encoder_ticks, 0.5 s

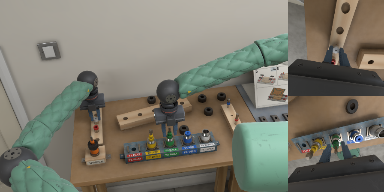R joints 107 28 -112 112 -81 71 -89, 683 -6 108, 0 0 -100, -20 -98 0, 33. L joints 86 36 -92 74 -92 85 -153, 954 250 47, -1 0 -100, -20 -98 0, 20. Torso joints 616. Base. Camera -167 324 1041, 75 -21 -63, -32 -95 -7
3264,2369,769,3320,1122,2861,1033,33,3023,2453,1006,2887,997,3015,304,20,616,0,0,2048

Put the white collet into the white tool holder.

3279,2374,783,3323,1139,2877,1030,33,3052,2459,1018,2925,1010,3050,335,0,616,0,0,2048
